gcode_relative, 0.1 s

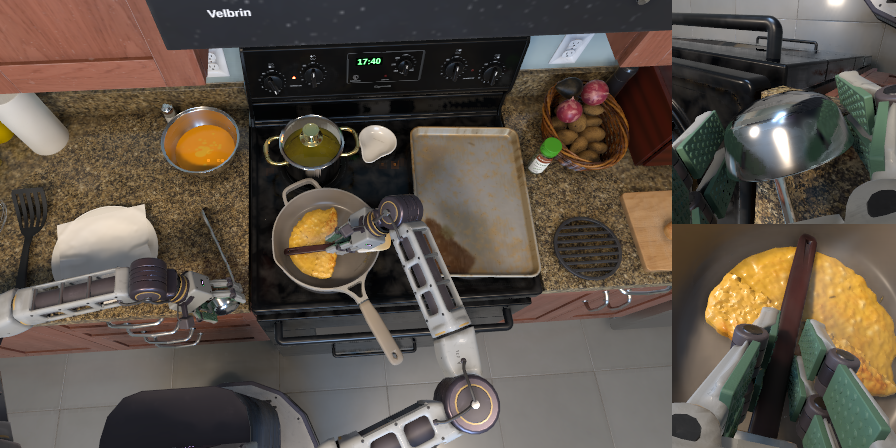R 550 -380 75, 1 57 -82, 100 -1 1, 18. L 425 -95 42, -4 -51 -86, -37 81 -46, 82. Camera 148 -328 1179, 38 -4 -92, -7 -100 2

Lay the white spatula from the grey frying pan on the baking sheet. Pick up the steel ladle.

T1 G91 G1 X0.4 Y0.0 Z10.7 A0.0 B0.0 C0.0 S0.0
T2 G91 G1 X-0.5 Y0.7 Z11.9 A0.0 B0.0 C0.0 S72.5
